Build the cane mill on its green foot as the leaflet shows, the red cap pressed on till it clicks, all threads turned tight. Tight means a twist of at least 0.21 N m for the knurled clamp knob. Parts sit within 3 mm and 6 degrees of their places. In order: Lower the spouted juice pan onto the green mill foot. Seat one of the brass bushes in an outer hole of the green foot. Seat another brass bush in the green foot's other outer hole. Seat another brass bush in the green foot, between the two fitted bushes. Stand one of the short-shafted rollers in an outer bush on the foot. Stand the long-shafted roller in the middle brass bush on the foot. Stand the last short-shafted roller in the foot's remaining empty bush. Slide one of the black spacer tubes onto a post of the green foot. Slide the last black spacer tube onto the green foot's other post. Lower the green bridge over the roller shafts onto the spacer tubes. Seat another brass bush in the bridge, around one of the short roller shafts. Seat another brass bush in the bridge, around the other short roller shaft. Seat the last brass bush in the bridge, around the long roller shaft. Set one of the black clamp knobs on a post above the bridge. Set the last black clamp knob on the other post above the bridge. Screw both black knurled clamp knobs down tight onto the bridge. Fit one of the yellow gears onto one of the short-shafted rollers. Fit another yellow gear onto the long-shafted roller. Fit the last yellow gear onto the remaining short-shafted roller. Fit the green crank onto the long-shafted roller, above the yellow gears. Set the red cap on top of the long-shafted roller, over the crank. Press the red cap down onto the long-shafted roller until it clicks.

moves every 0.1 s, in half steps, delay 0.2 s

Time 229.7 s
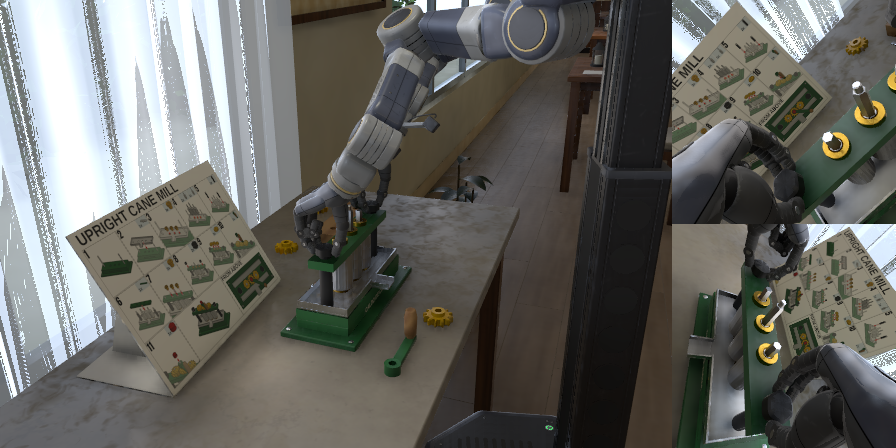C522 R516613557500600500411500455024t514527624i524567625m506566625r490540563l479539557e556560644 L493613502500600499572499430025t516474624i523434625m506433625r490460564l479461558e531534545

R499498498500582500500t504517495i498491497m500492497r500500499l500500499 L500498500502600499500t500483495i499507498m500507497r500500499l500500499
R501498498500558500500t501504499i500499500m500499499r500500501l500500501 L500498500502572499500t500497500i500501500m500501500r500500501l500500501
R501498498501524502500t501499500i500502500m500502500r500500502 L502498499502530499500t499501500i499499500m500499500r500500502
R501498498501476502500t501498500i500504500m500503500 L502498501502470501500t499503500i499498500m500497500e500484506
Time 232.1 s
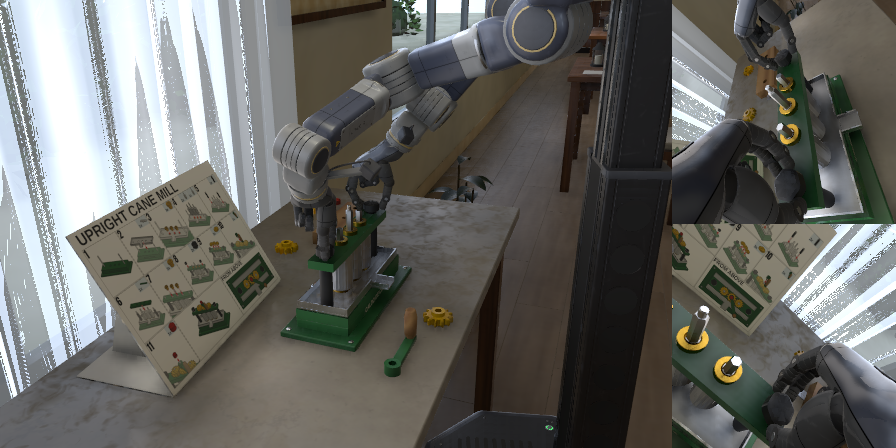C522 R516613556500600500403500526030t512524624i524570625m506568625r491540562l479539556e557577625 L493612502500600499492499400030t517477624i523431624m506431625r490460563l479460556e526545536

R500498500501446502500t501499501m500501501r500500502l500500502 L502500499500446500500t499501500i500499501r500500502l500500502
R502500501500416500500t502499501e503430592 L502498501501414502500m501498500l500500502e511462528
R505500503500406500500m500501501r499500502 L503498503501402502500t499501500i500498500r500500502
R504498501500402500500l500500501e491394585 L502498501500402500500l500500501e525444541
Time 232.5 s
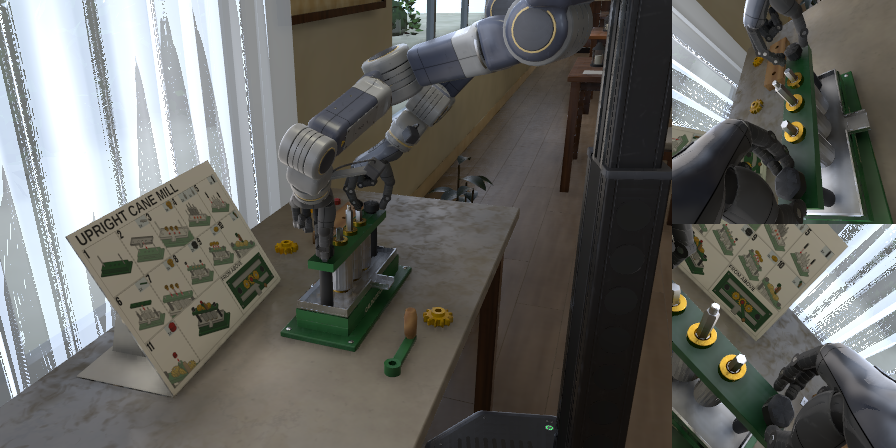C522 R515612556500600500400500499035t514521624i524572625m506571625r491540564l479539557e557569636 L492613502500600500519500402034t516478624i523430625m506429625r490460564l478461558e527541540

R504500499499402498500m500501500 L502498499500402500500
R502500499498412499500r500500501l500500501e459364540 L501498498500410500500e538442542
R499496498496434501500 L503500497500434500500
R499496498498452501500 L503500497498454501500l501501501
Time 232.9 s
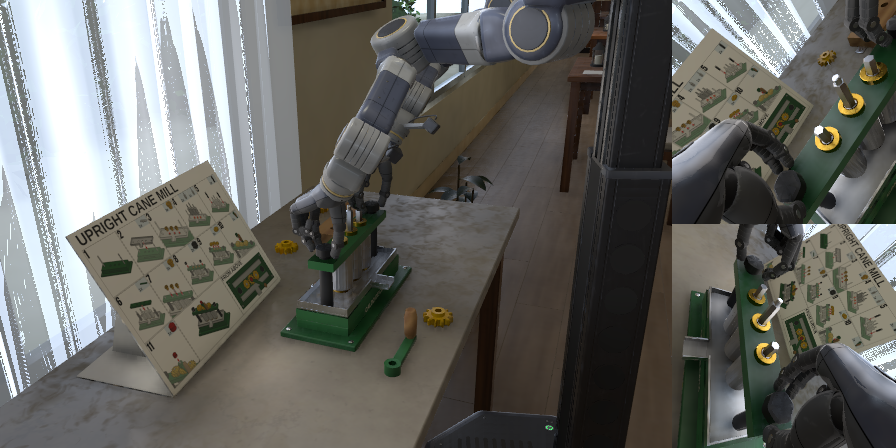C522 R516613557500600501420501440035t515521624i524572625m506571625r490540565l478539559e554551648 L492612502500600500575500434036t515479624i523428625m507428625r490460566l478460559e532532547

R503498497500460500500 L501500498498460501500e523466519
R501498498500460500500 L500498500500460500500
R499498498498468501500e459418463 L502498499500468500500
hold
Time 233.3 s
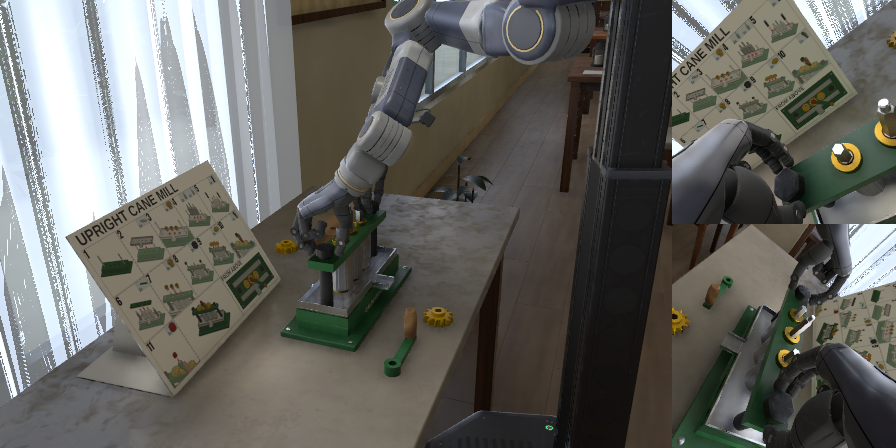C522 R516613557500600500455500411035t515521624i524572625m506572625r490540566l478539559e542522646 L493613502500600500597500475036t515479624i523428625m507428625r490460566l479461560e539521553

hold
L502500499500500500500
Rt500507500i500493500m500493500 Lt500492500i500507500m500507500
Rt500512500i500489500m500488500 Lt500488500i500512500m500512500
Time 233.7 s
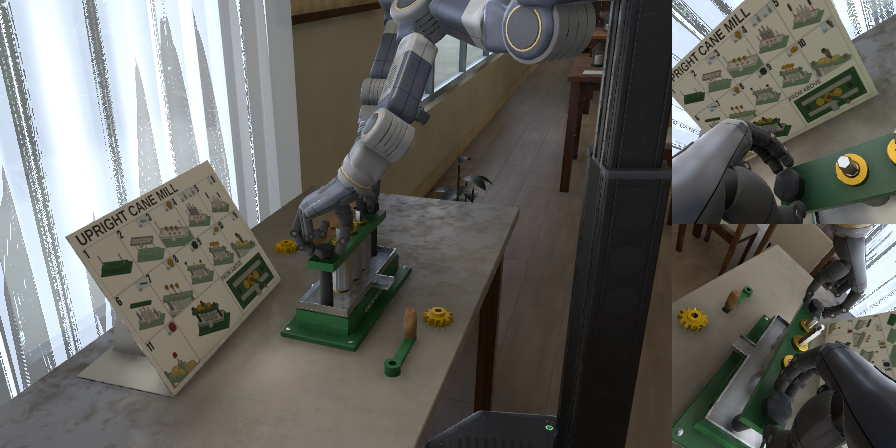C522 R515612557500600499465499407035t515521624i524572625m506572625r490540566l478539559e540518644 L493612502500600500599500485036t515479624i523428625m507428625r490460566l479461560e541519554

R501498498t500504500i500499500m500499500 Lt500494500i501506500m500506500
Rt502514496i499494498m500496497r500500499l501500499 Lt500490497i500502498m500502498r500500499l500500499
Rt504530488i497487495m500490494r500500497l501500497 L501500498t502474491i498509496m499509495r500500497l500500498
Rt505539482i497481493m499483492 Lt504461482i497516493m499516491l501500497
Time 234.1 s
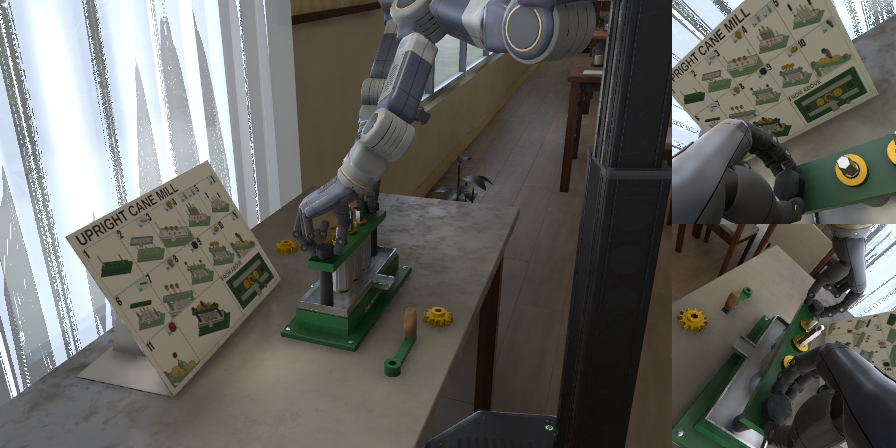C522 R515612556500600499464499407027t515525625i525568626m506567626r490540566l478539559e540518644 L492612502500600500599500485027t515475625i524434626m507433626r490460566l479461560e541519554

Rt504537483i497481493r500500497 Lt504462482i498518494m499518492r500500497
Rt504532487i498481494m500484494r500500497l501500498 Lt504461482i498520493m499520492r500500497l501499497
R503498495500506500500t504526490i498484495m501487495l501501498 L499498498501506502500r500500497
R505500495500522500500m500487496r500500497l500501498e530564527 L499498498501522502500r500500497l500500498
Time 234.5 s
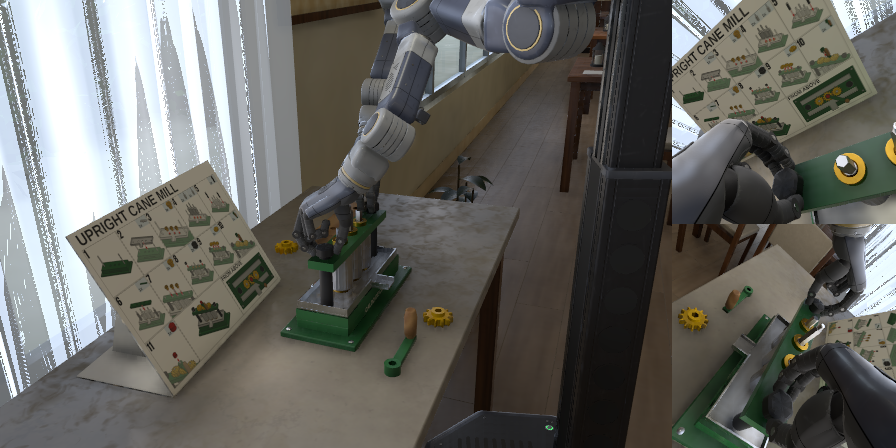C522 R515613557500600499464499407024t514529624i524568625m505567624r490540563l479539556e540518644 L493613502501600500599499485024t516472624i523434625m506433624r490460563l479461557e541520554

R503500497500534500500t504529488i498484495m499487495r500500497l500500498 L499498496500532500500i497518494r500500497l500500498
R503498497500544500500t506534486i498483495m499485494l500500498 L499498498500540500500
R501500498502552499500t508537484i497481494m500483493r500501497l500501498 L499498498501548502500t501461482m500518492r500499498l500499498e472534478
R501498498500552500500t509538482i496480493m500482492l500501498 L499498498501550502500
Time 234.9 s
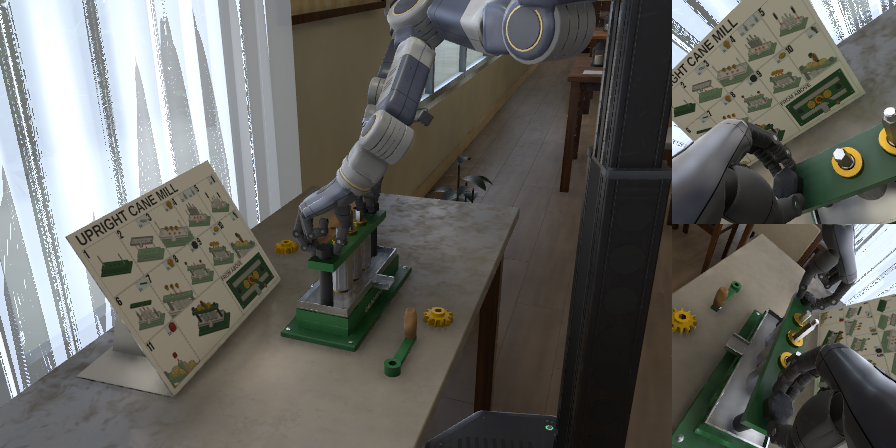C522 R516613557500600499448499414024t512528624i524567625m506567625r490540559l479540554e548535650 L493613502501600499595499468023t519472624i524435625m505434625r490460559l479461554e538525552

R499498498500548500500t510538482 L499498498500546500500
R499498498500544500500t511538482r500501499l500501499 L499498498500542500500t499462482r499499499l500499499e478526479
R499498498502544501500 L499498498502542499500
R499498498502544501500 L499498498502542499500
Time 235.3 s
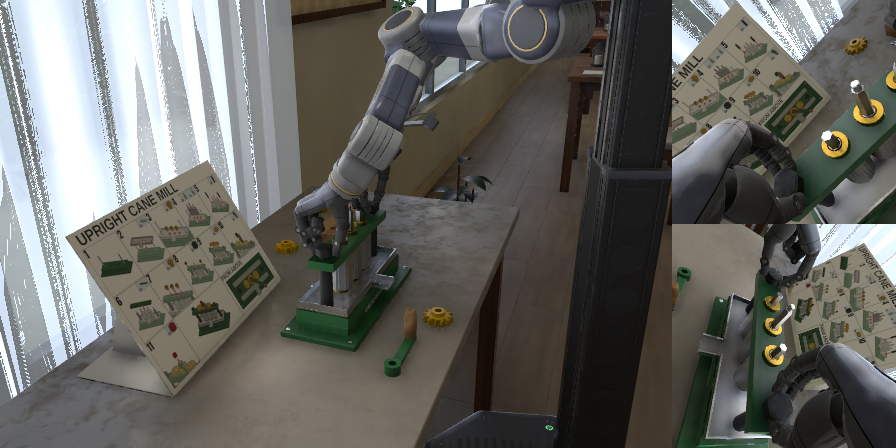C522 R516613557500600499421500439023t510528623i524566625m506566624r490541557l478541551e556553649 L493613502500600499578499438023t520472624i524435625m505434625r490459558l479460552e533532547

R499498498500542500500t512539482r499502499 L500498500500542500500t497462482r500499499l500499499
R499498498500542500500e501542465 L500498500501542502500e484520479
R499498498502544499500t515539481m499482492 L500498500502542501500
R500498500502544499500 L500498500502544499500t495462482r500498499
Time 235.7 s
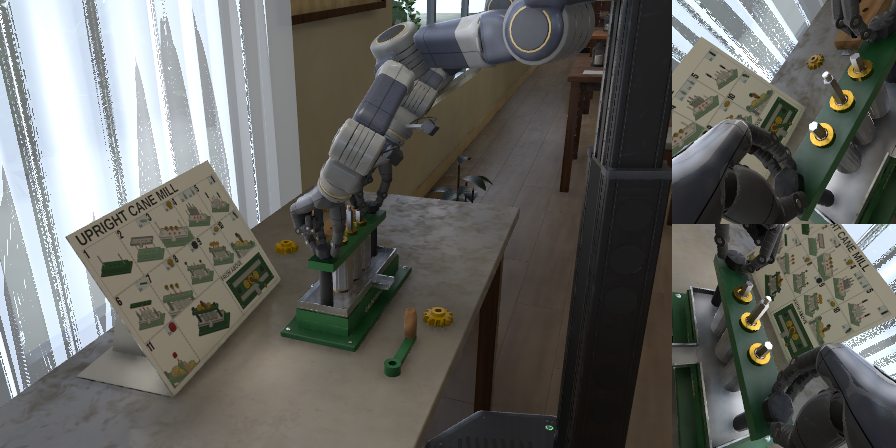C522 R516613556500600499407500463023t509528623i524566625m507566624r490542556l478542551e559562644 L493613502500600499559499419022t521472624i524435625m505434625r490459557l478459552e530536544

R500498500501542502500 L500498500500544500500
R500498500501534502500t510521494i498490498m499490497 L501498502500534500500t496480493i498510497m501509496r500499500e493512487
R500498500502518499500t501500500i499500500m499500500 Lt499500500i500501500m501500500r500501500
Rt502498500i500502500m500502500 Lt498502500i500499500m500498500
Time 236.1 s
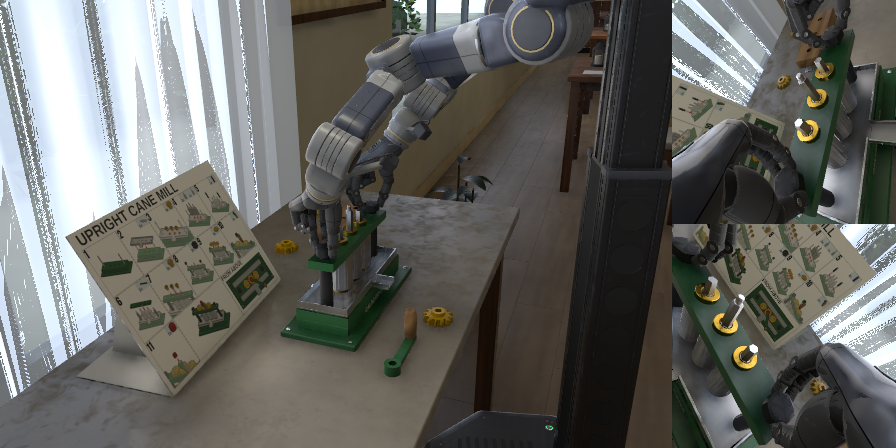C522 R516613556500600499400500492022t507529623i524565625m507566624r490543556l478542551e559571636 L493613502500600500530500405022t522471624i524434625m505435624r490457556l478458551e528541540

Rt502497500i500503500m500503500 L502498499500502500500t497502500i500497500m500496500r500501500
Rt502497500i500504500m501504500 Lt497502500i500496500m500495500
Rt504493500i500507500m500506500r500499502l500499501 Lt496506500i500494500m500493500r500501502l500501501
Rt507493501i499506500m500504500r501496503l501497503 Lt494506500i500496500m501496501r500501504l501503503
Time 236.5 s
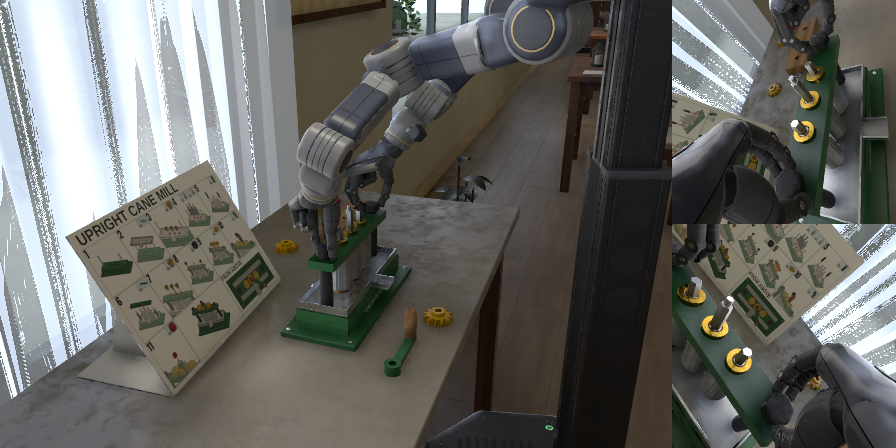C522 R515612557500600500400500500028t506525623i525568625m506569625r490543556l478542551e558573633 L492613502500600500524500403028t523475624i524432625m505432624r490458556l478458551e527541539

Rt506496501i499502500r500499505l500499504 Lt493505500l500501504
Rt504500501i499500500r500499504l500499503 Lt495501500r500501506l500501503
Rt502502500r500502505l500501504 Li500499500l500500502
Rr500499505l501499504 Lr500501504l500500503
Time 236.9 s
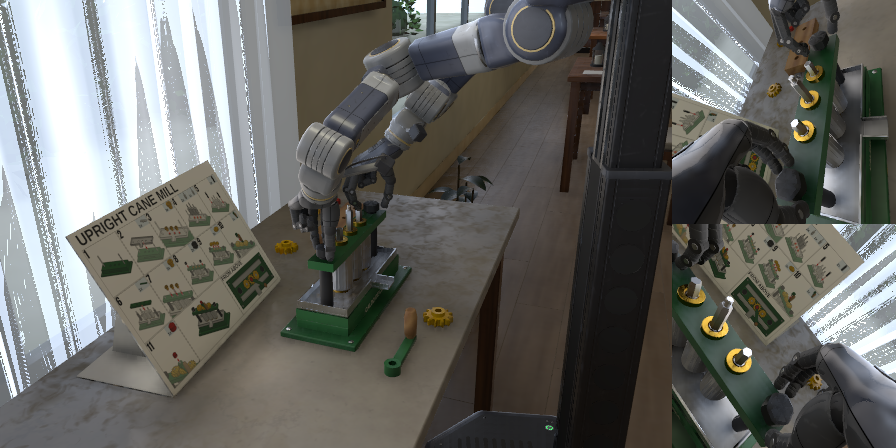C522 R515612556500600500400500500040t512519624i524574625m507573625r490540559l478540553e558573633 L492613502500600500523500403038t518481624i524428625m506427625r490459559l478460554e527541539

Rr500499505l501499504 Lt500499500
Rt501500500r500499503 Lr500500502l500500503
Lr500500502l501501503
Lm500499500l501501502
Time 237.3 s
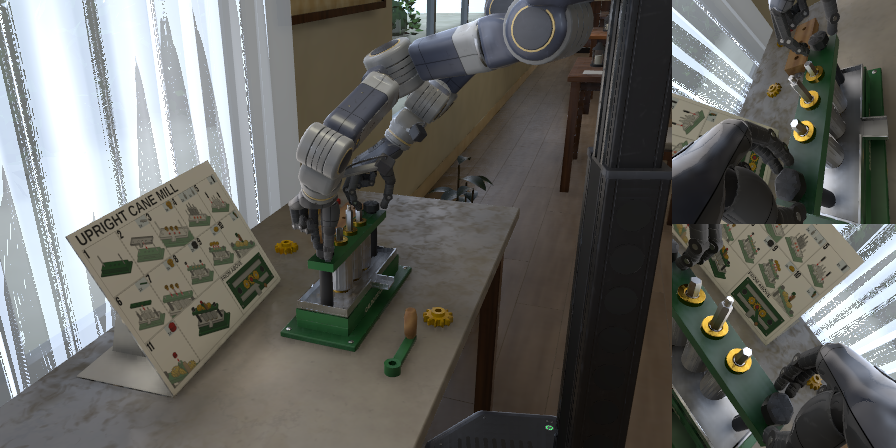C522 R515612556500600500400500500037t514521624i523573625m507573625r490540565l479539559e558573633 L492613502500600500523500403038t515480624i524427625m506427625r490460564l478460557e527541539

L502498499500486500500
L502498499500460500500
L502500499500442500500e512470524
L502500501501436502500
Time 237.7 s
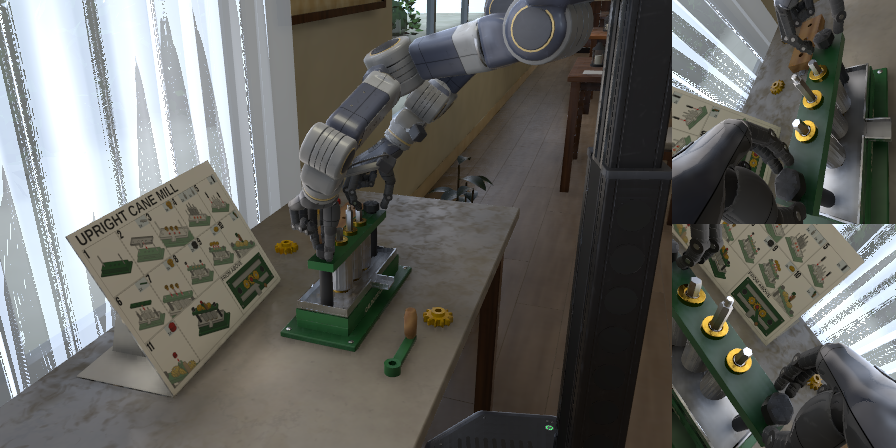C522 R515613556500600500400500500038t515520624i523573625m507573625r490540566l479539559e558573633 L492613502500600500532500405038t515480624i524427625m506426625r490460566l479461560e527541540

L502498501501450502500
hold
L501498498500496500500
L501500498
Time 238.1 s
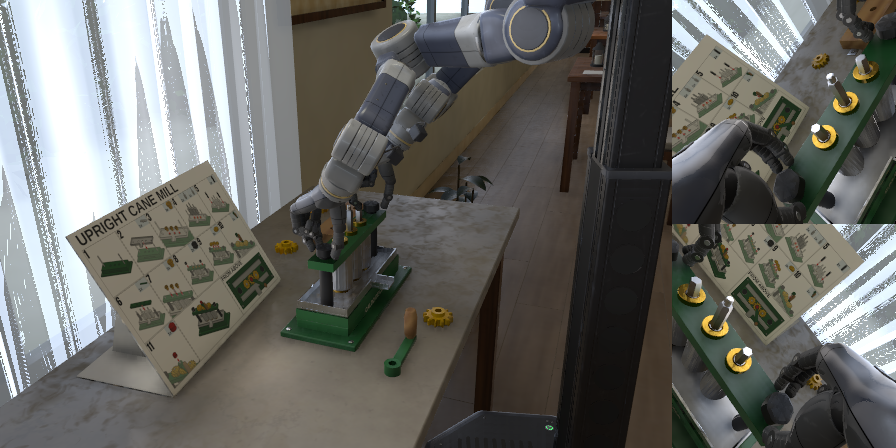C522 R516612557500600500400500500038t515520624i523573625m507573625r490540566l479539559e558573633 L493612502500600500566500425038t515480624i524427625m506426625r490460566l479461560e531535545

Lt500492500i500508500m500509500
Lt500488500i500511500m500512500
Lt500489500i500511500m500512500
Lt500497499i499499500m500500499
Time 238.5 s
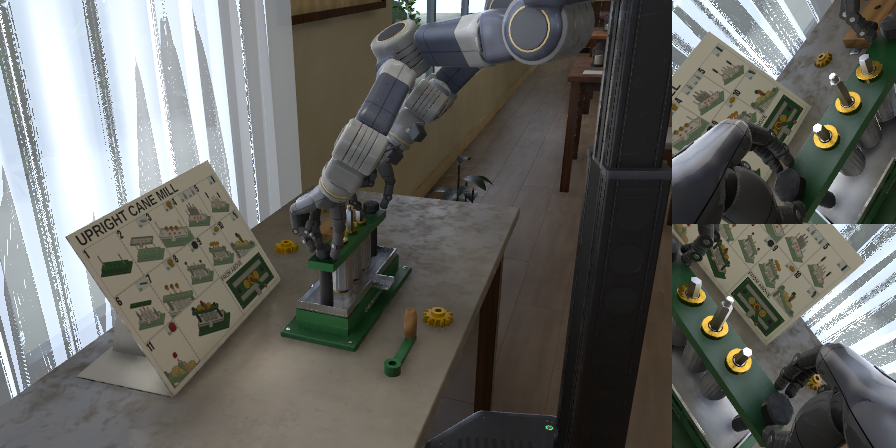C522 R515613556500600500400500500038t515520624i523573625m507573625r490540566l479539559e558573633 L492613502500600500566500425028t515476625i524433625m506432626r490460566l479461560e531535545

Lt502482494i498504498m500507496r500499498l500500498
Lt504467486i497512495m499514492r500500497
L502500499500500500500t504461483i498517494m499518491l501500497
L501498502t504463483i498517494r500500497l501499497
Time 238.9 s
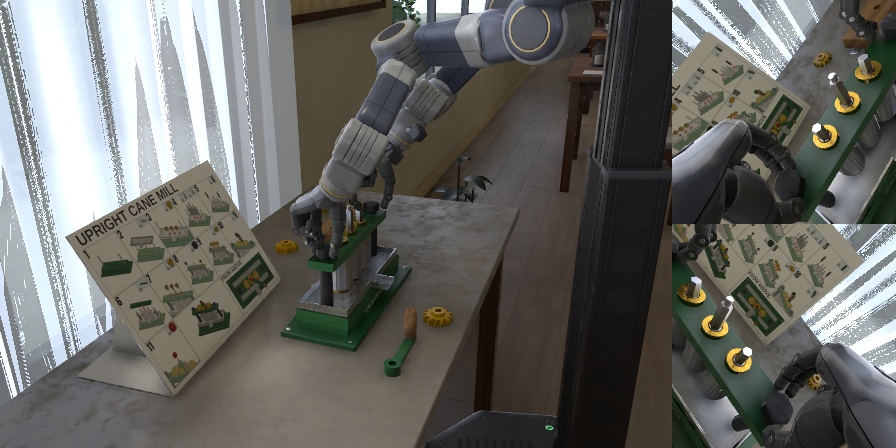C522 R515613556500600500400500500038t515520624i523573625m507573625r490540566l479539559e558573633 L493613502500600500566500425026t515474624i523433625m506433625r490460565l479461559e531535545

Lt504462483i498520493m500520491r500500497
Lr500500497l501500498
L501498502500512500500r500500497l500500498e492500494
L501498502500534500500
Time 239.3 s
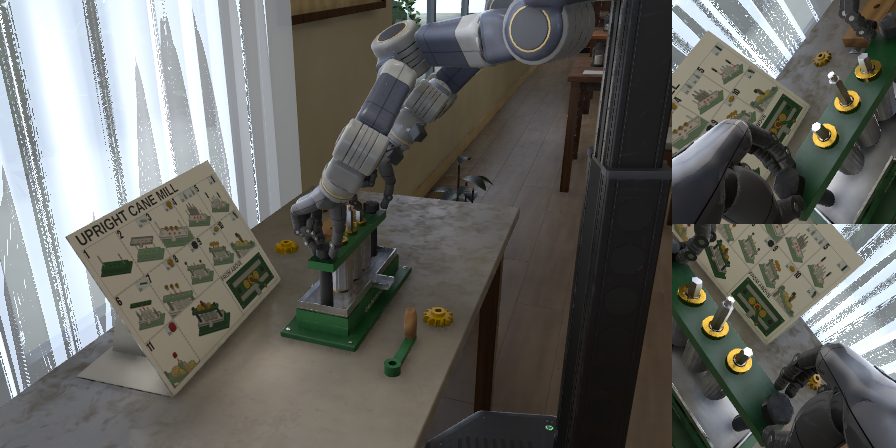C522 R515612556500600500400500500038t515520624i523573625m507573625r490540566l479539559e558573633 L493613502500600500566500425024t516473624i525434625m506434625r490460561l479460555e531535545

L502498501500550500500t502461482m499519492r500499497l500500498
L504498501500556500500e485530475
L504498501500558500500m499517492l500499498
L502498501500558500500t496461482r499499498
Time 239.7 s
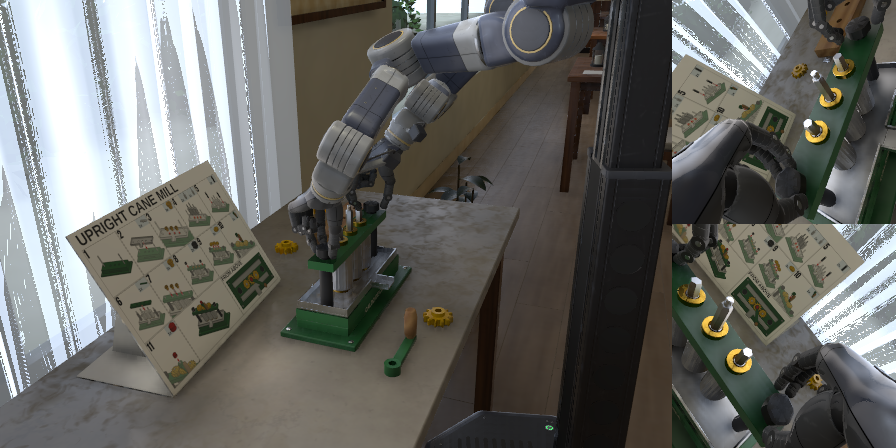C522 R515612556500600500400500500038t515520624i523573625m507573625r490540566l479539559e558573633 L492613502500600499544499410023t521473624i525434625m506436624r491460558l479460553e529538542

L504498501502544499500t496480494i498510498m501508497r500500499e489516482
Lt496501500i500501500m501499500r500500501l500501501
L504498501500506500500t495503500i500499500m501497500l500501501
Lt495504500i500498499m501496500
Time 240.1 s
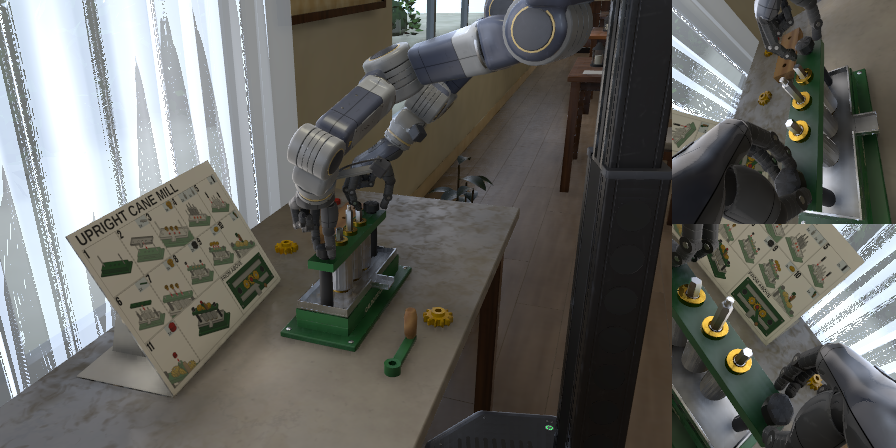C522 R515613556500600500400500500038t515520624i523573625m507573625r490540566l479539559e558573633 L492613502500600500511500401022t527472624i525434625m504436624r490459557l478459552e526543538

Lt496504500i500496500m500496500
Lt496506500i500493500m501494500r500500502l501500502
Lt495506500i499496500r500501504l501501503
Lt495503500i499497500l501501505
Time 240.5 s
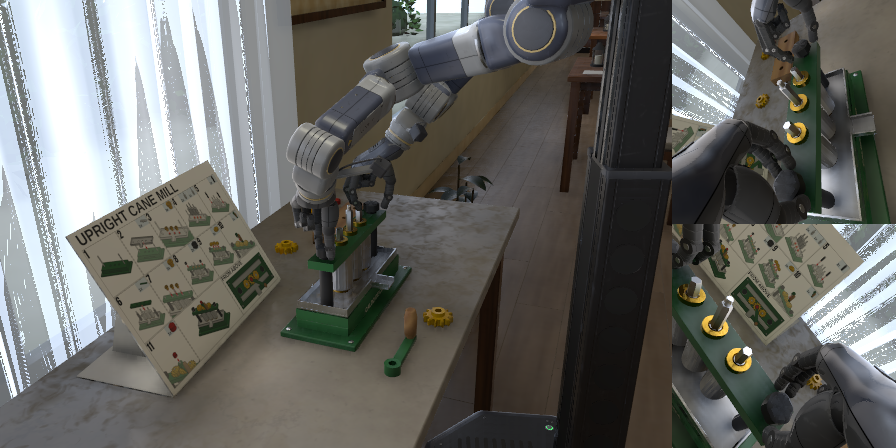C522 R516612557500600500400500500038t515520624i523573625m507573625r490540566l479539559e558573633 L493613502500600500510500400030t522476624i525431625m505432625r491459558l478460553e527543538

Lt496500500r500502503
Lm501499501r500500502l500500503
Lt498499501r500500502
hold
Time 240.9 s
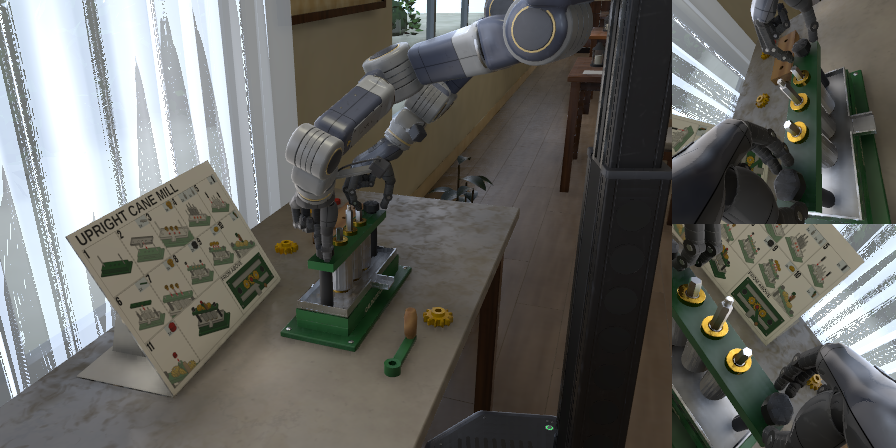C522 R515612556500600500400500500038t515520624i523573625m507573625r490540566l479539559e558573633 L493613502500600500510500400038t516480624i524427625m506427625r491461563l479461558e527543538

Lr499500502l500500501
L502484499
L502456499l500500501e495476505
L510446489500494500500t500508500i500492501m500492500r500499501e484452500
L527458468500484500500t500516500i500484501m500484500e478448493
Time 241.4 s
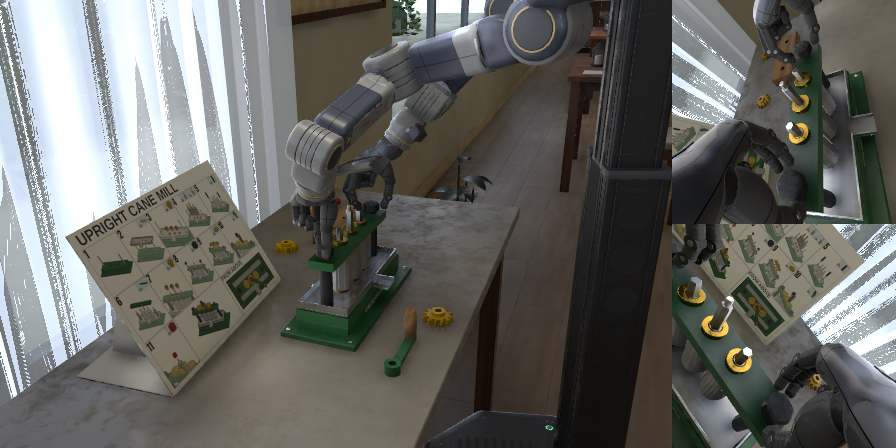C522 R515613556500600500400500500038t515520624i523573625m507573625r490540566l479539559e558573633 L493610502500600500510500400038t515480625i524427625m506426626r490461565l479461559e527543538

R500484500 L542478448500476500500i500485500e474468480
R499460502 L553498434500468500500
R487454522t500491500i500509500m500510500e492480519 L559512427502464499500
R464470553500496500500t500484500i500516500m500516500e511466549 L561524424500464500500
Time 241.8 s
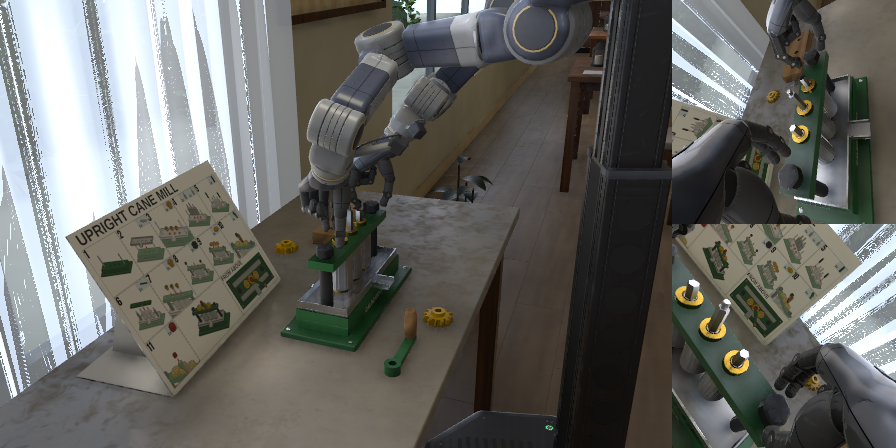C522 R515608557500600500400500500038t515520624i523573625m507573625r490540566l479539559e557572633 L500603492500600500527500404068t515494625i524411625m506411626r490460566l478461560e521534535

R449494575500492500500e534464566 L561532426500464500500
R448516586500492500500m500508500e550468564 L562534428500462500500
R452530587500494500500e552470557 L561536426500462500500
R454536586500494500500e546470548 L561538426500464500500
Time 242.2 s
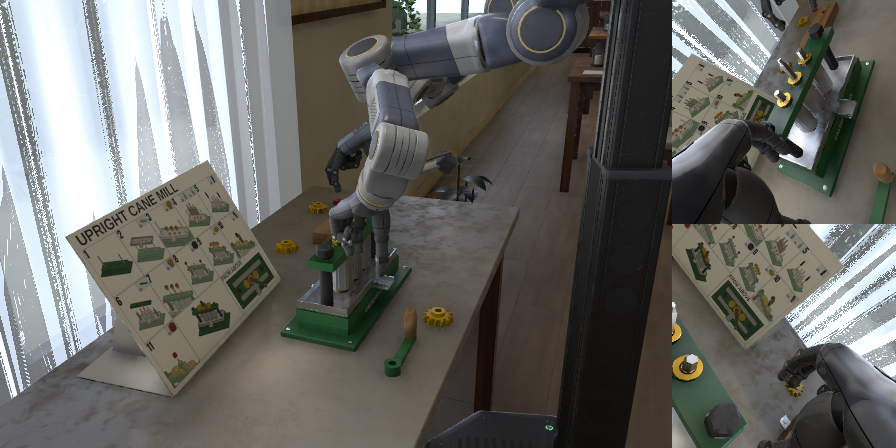C522 R505607571500600500400500496068t515506624i524588625m507588625r490540566l479539559e563565644 L514609476500600500553501415070t515496625i524411625m506411626r490460566l478461560e514541522

R456536586501494502500e542472541 L561538424499464498500
R459534587499492502500 L559538425498464499500
R461534589500492500500 L555534434498468501500
R464536590500492500500 L546528447500472500500
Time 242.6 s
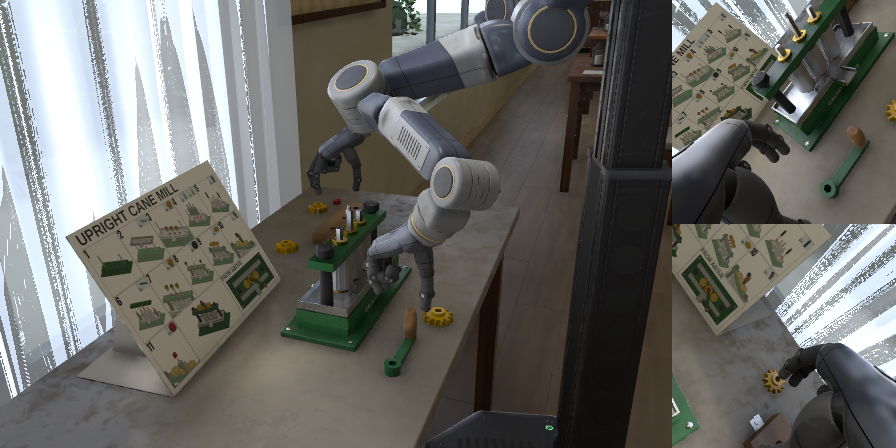C522 R495615591500600500400500491069t515504624i524589625m507589625r490540566l479539559e573559654 L527618459500600500574500433070t515496625i524411625m506411626r490460566l478461560e511550502

R465536590500492500500e510466522 L530518463500482500500
R468536591500492500500e501462520
R470536592501492502500e494460516 L503500497498498501500
R475536595499492502500
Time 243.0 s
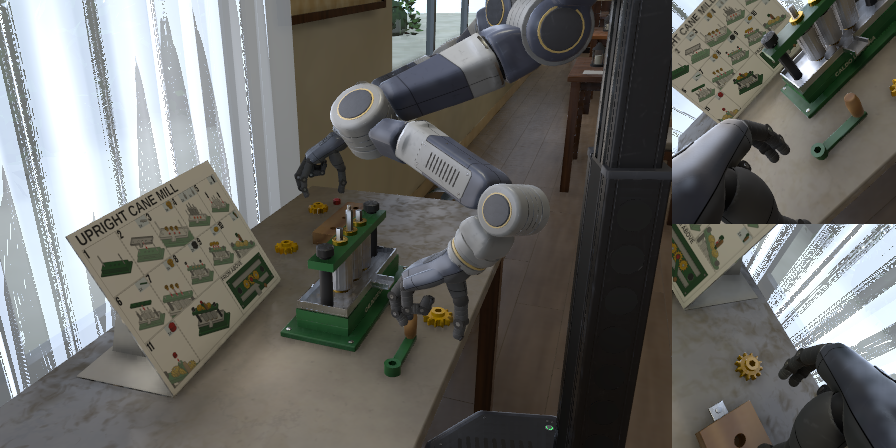C522 R487623610501600500401501484069t515504624i524589625m507589625r490540566l479539559e575551659 L533622451500600500583501444070t515496625i524411625m506411626r490460566l478461560e512555491

R481534594498492501500
R485534595500492500500
R488534596502492501500
R492534597501492502500
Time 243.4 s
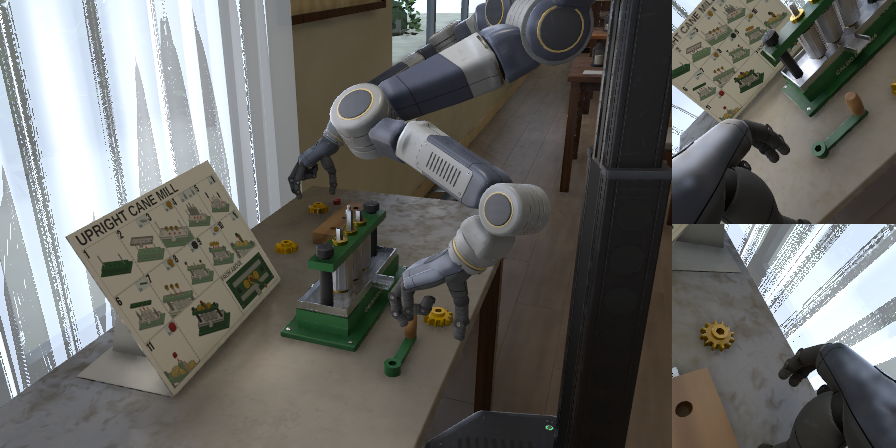C522 R483630629500600500402500479070t515504624i524589625m507589625r490540566l479539559e574544661 L533622451500600500583500445070t515496625i524411625m506411626r490460566l478461560e512554491

R498534596500490500500
R504534594500490500500
R506532579501490502500
R506526563502492501500
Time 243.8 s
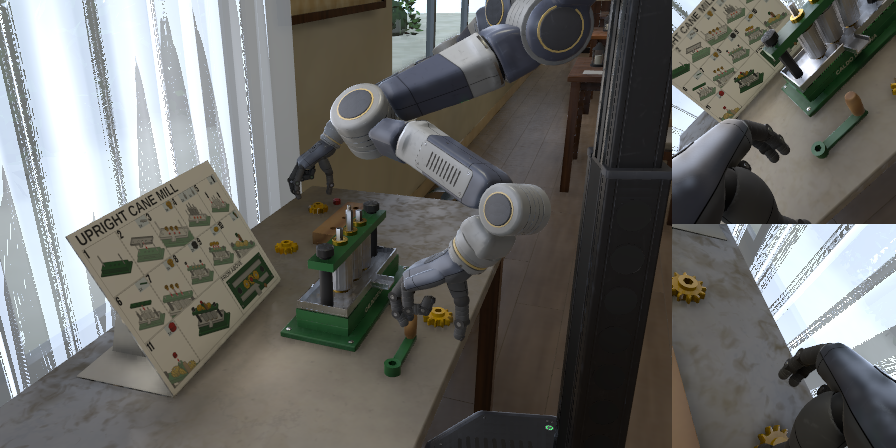C522 R481638651500600500404500473070t515504624i524589625m507589625r490540566l479539559e575552658 L533622451500600500583500445070t515496625i524411625m506411626r490460566l478461560e512554492

R504514540
R502504516
hold
hold
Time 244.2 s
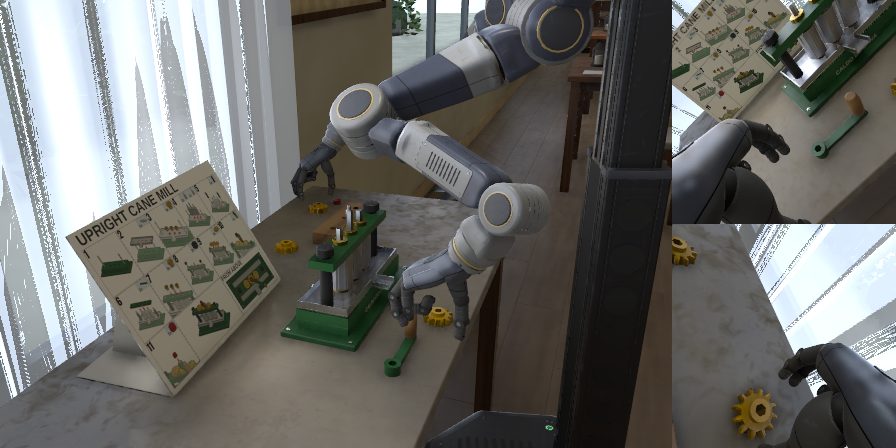C522 R482643663500600500405500469070t515504624i524589625m507589625r490540566l479539559e573559653 L533622451500600500583500445070t515496625i524411625m506411626r490460566l478461560e512554492

R502498499500500500500
hold
hold
R506510490
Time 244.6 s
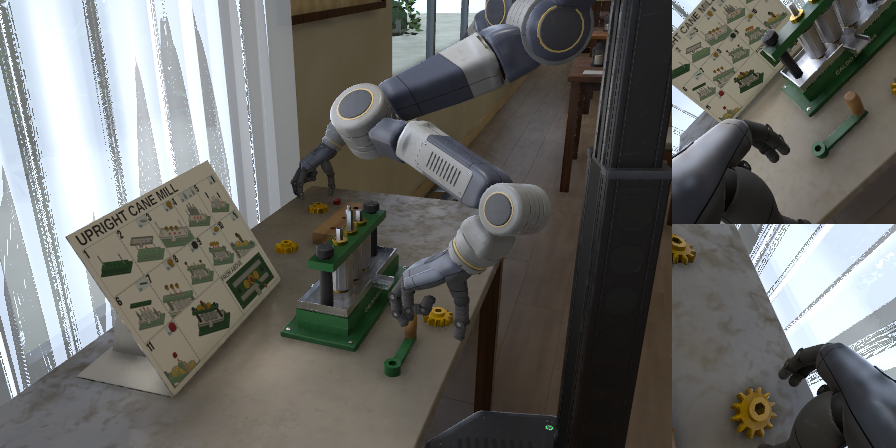C522 R482643663500600500405500469070t515504624i524589625m507589625r490540566l479539559e573559653 L533622451500600500583500445070t515496625i524411625m506411626r490460566l478461560e512554492

R510522483e499506496
R509526485
R504524491t500506500i500495500m500496500
R501524496t500514500i500487500m500488500
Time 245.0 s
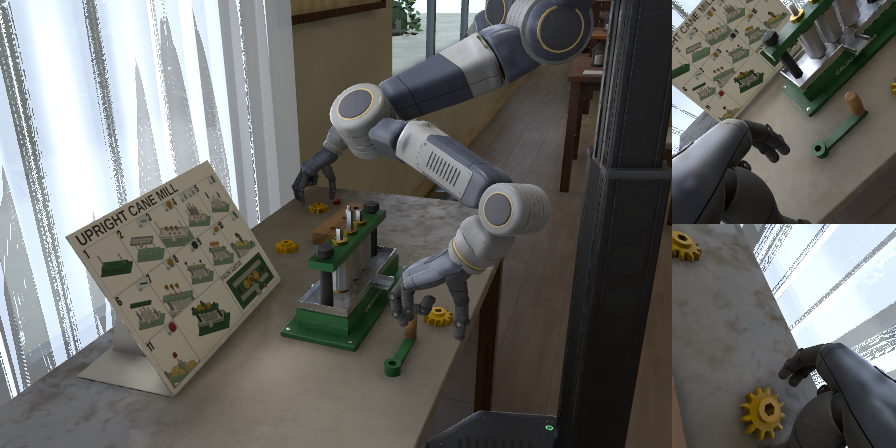C522 R483646661500600500405500469070t515504624i524589625m507589625r490540566l479539559e573560653 L533622451500600500583500445070t515496625i524411625m506411626r490460566l478461560e512554492

R502520499i500487500
R504512499t500512500i500488500m500488500
Rt500502500i500499500m500501500
Rt501510499i499496500m500498499r500500498l500500498
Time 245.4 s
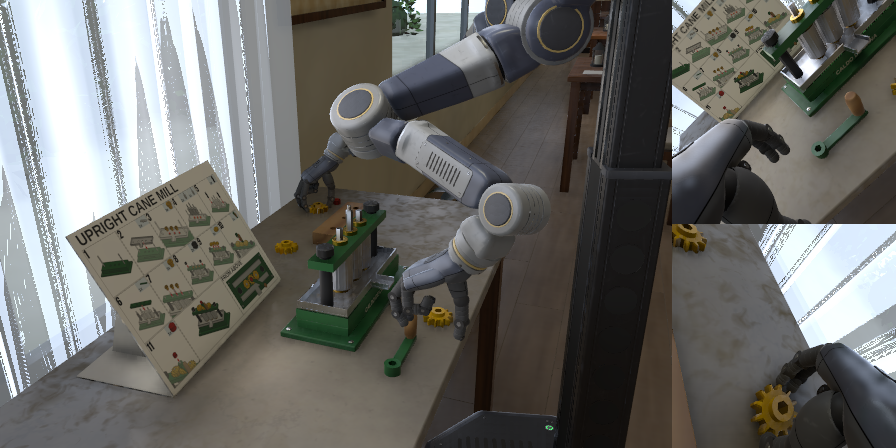C522 R483651660500600500405500469049t515515624i524578625m507579625r490540566l479539559e571563650 L533622451500600500583500445070t515496625i524411625m506411626r490460566l478461560e512554492

Rt502519497i499492499m499494498r500500497l501500497
Rt502521496i499490499m499491498
Rt502522496i499486498m499488498r500500497l501501497
R501496498i499485498m500488498r500500497
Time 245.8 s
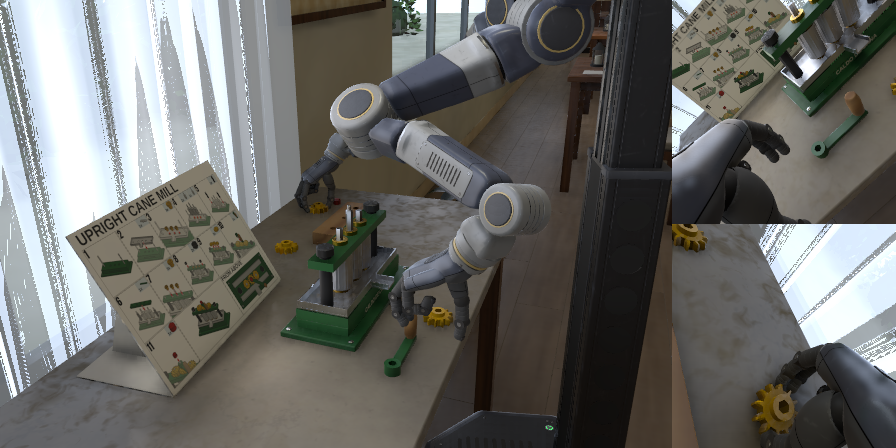C522 R483651660500600500405500469046t515517624i524579625m506579625r490540564l479539557e571563650 L533622451500600500583500445070t515496625i524411625m506411626r490460566l478461560e512554492

R501476489l500500498
R504452476i499487498r500500497l500500498
R512440449t501523495i498488498l500500498
R519444421e531448539
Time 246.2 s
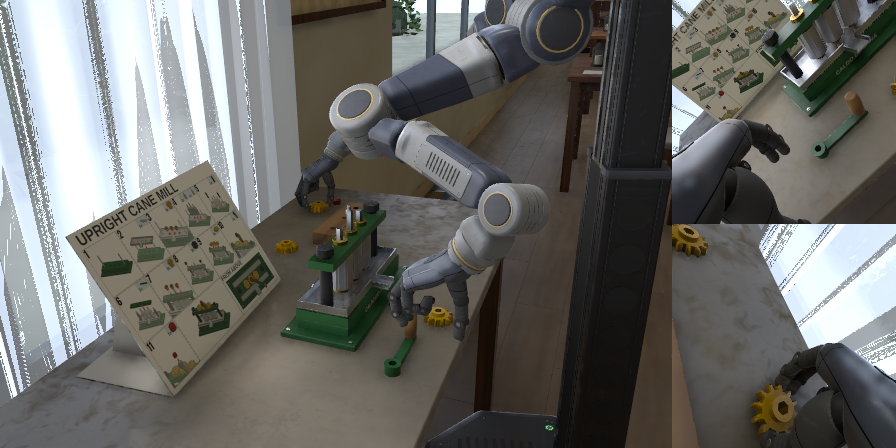C522 R483647658500600500405500469046t515517624i524577626m506577625r490540561l479539554e575561653 L533622452500600500583500445070t515496625i524411625m506411626r490460566l478461560e512554492

R521448406500498500500r500501497l500501498e515442535
R520452404e501440529
R520454402
R521456399498498499500
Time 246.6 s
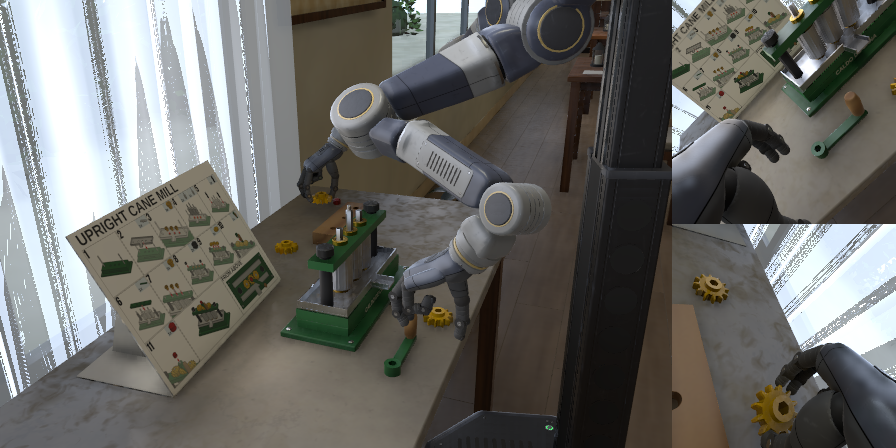C522 R487636640499600501405500468046t515517624i524577625m506577625r490541557l479540552e579549661 L533622451500600500583500445070t515496625i524411625m506411626r490460566l478461560e512554492

R523456399t502523495r499501499l500501499
R524456401
R522456401500498500500
R520456404r500502499
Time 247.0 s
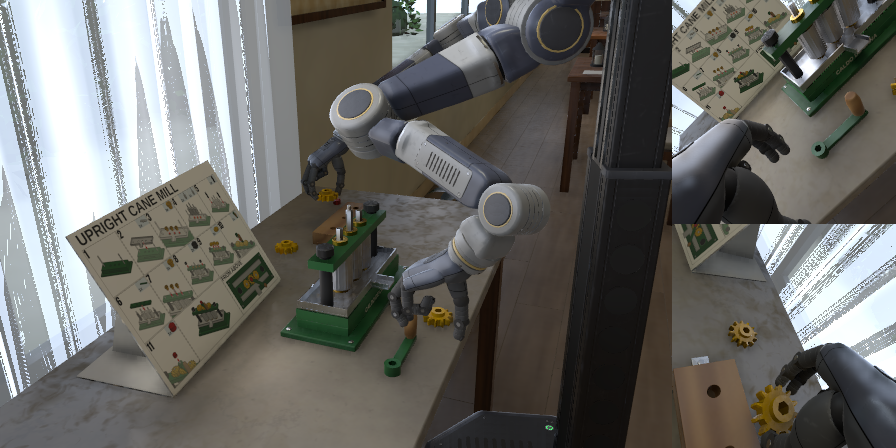C522 R491628621500600500406500467046t515517624i524577625m506577625r490541556l478541551e577541663 L533622451500600500583500445070t515496625i524411625m506411626r490460566l478461560e512554492

R521456406
R520456404
R520458404500498500500e466524480
R520458404e455518477
